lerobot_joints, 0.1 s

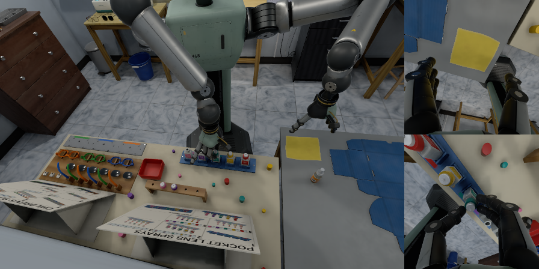R joints 132 -6 -144 107 -25 26 -116, 474 -8 857, 0 0 -100, 70 -71 0, 19, tips 0 -20 145, 23 17 147, 0 17 147, -23 100 131. L joints 137 68 -141 121 -77 11 -130, 419 393 890, -1 0 -100, 4 -100 0, 126, tips 0 76 145, 23 -74 147, 0 -74 147, -23 -74 147. Torso joints 650. Base. Camera 916 24 1557, -60 -9 -79, 1 99 -12
{"right_j1.pos": 132.0, "right_j2.pos": -6.5, "right_j3.pos": -143.7, "right_j4.pos": 107.2, "right_j5.pos": -24.9, "right_j6.pos": 26.4, "right_j7.pos": -116.1, "right_grip.pos": 15, "right_thumb_x.pos": 0.0, "right_thumb_y.pos": -19.6, "right_thumb_z.pos": 144.8, "right_index_x.pos": 23.0, "right_index_y.pos": 17.0, "right_index_z.pos": 146.6, "right_middle_x.pos": 0.0, "right_middle_y.pos": 17.5, "right_middle_z.pos": 146.5, "right_ring_x.pos": -23.0, "right_ring_y.pos": 100.1, "right_ring_z.pos": 131.5, "left_j1.pos": 137.4, "left_j2.pos": 67.9, "left_j3.pos": -140.7, "left_j4.pos": 121.2, "left_j5.pos": -77.3, "left_j6.pos": 10.8, "left_j7.pos": -130.5, "left_grip.pos": 100, "left_thumb_x.pos": 0.0, "left_thumb_y.pos": 75.7, "left_thumb_z.pos": 144.9, "left_index_x.pos": 23.0, "left_index_y.pos": -74.0, "left_index_z.pos": 146.6, "left_middle_x.pos": 0.0, "left_middle_y.pos": -74.0, "left_middle_z.pos": 146.6, "left_ring_x.pos": -23.0, "left_ring_y.pos": -74.0, "left_ring_z.pos": 146.5, "t1.pos": 649.6, "forward.pos": 0.0, "left.pos": 0.0, "turn_left.pos": 0.0}

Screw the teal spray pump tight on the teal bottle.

{"right_j1.pos": 132.1, "right_j2.pos": -6.5, "right_j3.pos": -143.7, "right_j4.pos": 107.3, "right_j5.pos": -24.9, "right_j6.pos": 26.5, "right_j7.pos": -117.0, "right_grip.pos": 8, "right_thumb_x.pos": 0.0, "right_thumb_y.pos": -14.6, "right_thumb_z.pos": 144.8, "right_index_x.pos": 23.0, "right_index_y.pos": 12.0, "right_index_z.pos": 146.6, "right_middle_x.pos": 0.0, "right_middle_y.pos": 12.5, "right_middle_z.pos": 146.5, "right_ring_x.pos": -23.0, "right_ring_y.pos": 103.5, "right_ring_z.pos": 128.3, "left_j1.pos": 137.5, "left_j2.pos": 68.0, "left_j3.pos": -140.8, "left_j4.pos": 121.2, "left_j5.pos": -77.3, "left_j6.pos": 10.8, "left_j7.pos": -130.5, "left_grip.pos": 100, "left_thumb_x.pos": 0.0, "left_thumb_y.pos": 75.7, "left_thumb_z.pos": 144.9, "left_index_x.pos": 23.0, "left_index_y.pos": -74.0, "left_index_z.pos": 146.6, "left_middle_x.pos": 0.0, "left_middle_y.pos": -74.0, "left_middle_z.pos": 146.6, "left_ring_x.pos": -23.0, "left_ring_y.pos": -74.0, "left_ring_z.pos": 146.6, "t1.pos": 649.5, "forward.pos": -0.1, "left.pos": -0.1, "turn_left.pos": 0.0}
